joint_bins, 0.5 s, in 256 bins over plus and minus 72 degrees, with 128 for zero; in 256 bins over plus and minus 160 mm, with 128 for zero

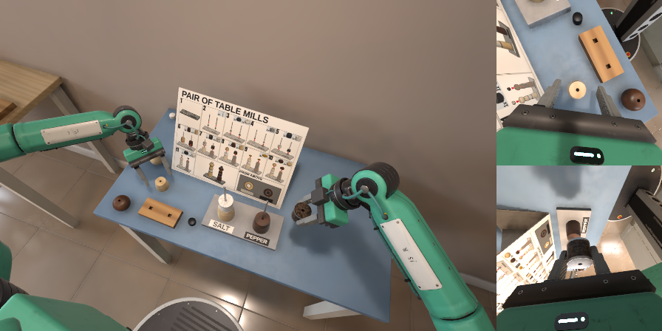R joints 77 45 -66 104 -71 89 -54, 539 -142 199, -19 46 -87, -92 -38 0, 43. L joints 80 68 -91 103 -66 79 -89, 497 324 67, -25 -44 -86, -87 49 0, 68. Torso joints 579. Base. Camera 242 -109 806, 50 21 -84, 45 -89 4

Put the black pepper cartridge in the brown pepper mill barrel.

134 119 129 129 129 129 140 66 128 128 128 128 128 128 128 157 128 128 128 128
